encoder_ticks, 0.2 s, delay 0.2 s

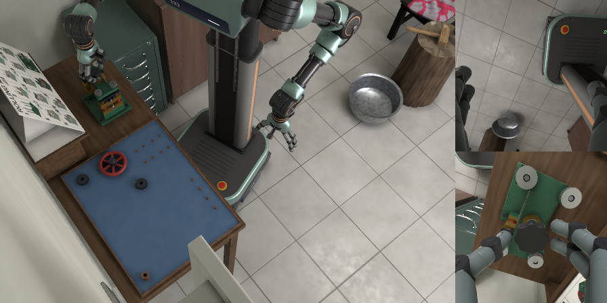R joints -21 39 132 37 -103 20, 299 -320 1011, 0 0 -100, 99 10 0, 43, tips 0 -31 145, 12 30 147, -12 30 147. L joints -57 21 118 13 -60 101, 92 310 836, 0 0 -100, 0 -100 0, 126, tips 0 75 145, 12 -74 147, -12 -74 147. Torso joints 893. Base. Camera 964 606 2446, -40 -23 -89, -53 85 2
1812,2489,3549,2470,875,2273,43,0,-31,145,12,30,147,-12,30,147,1404,2290,3387,2200,1365,3200,126,0,75,145,12,-74,147,-12,-74,147,893,0,0,2048

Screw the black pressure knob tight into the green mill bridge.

1813,2491,3548,2471,876,1669,44,0,-31,145,12,30,147,-12,30,147,1404,2290,3387,2200,1365,3199,126,0,75,145,12,-74,147,-12,-74,147,893,0,0,2048
